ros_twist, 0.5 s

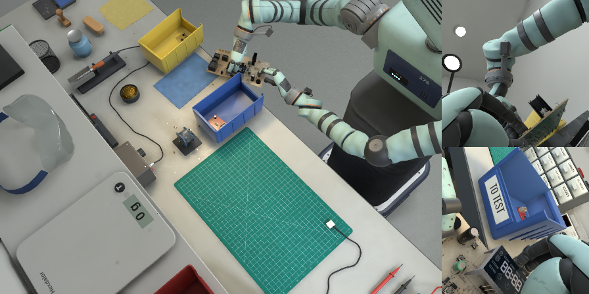R 407 -461 29, 20 -15 -97, 86 50 10, 25, tips 13 19 104, 18 56 105, 4 57 105. L 339 -392 -5, 27 -88 -39, 0 41 -91, 6, tips 12 -31 104, 17 -48 105, 3 -50 105. Camera 928 229 1197, -23 -38 -90, -77 64 -8

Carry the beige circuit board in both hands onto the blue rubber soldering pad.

right_twist: {linear: {x: 0.000, y: 0.000, z: 0.000}, angular: {x: 0.00, y: 0.00, z: 0.00}}
right_gripper: {position: 0.010}
right_thumb: {thumb_x: 0.000, thumb_y: 0.000, thumb_z: 0.000}
right_index: {index_x: 0.000, index_y: 0.000, index_z: 0.000}
right_middle: {middle_x: 0.000, middle_y: 0.000, middle_z: 0.000}
left_twist: {linear: {x: -0.003, y: 0.004, z: 0.001}, angular: {x: 0.00, y: 0.00, z: 0.00}}
left_gripper: {position: 0.009}
left_thumb: {thumb_x: -0.005, thumb_y: 0.034, thumb_z: 0.011}
left_index: {index_x: 0.002, index_y: -0.024, index_z: 0.007}
left_middle: {middle_x: -0.001, middle_y: -0.013, middle_z: 0.004}
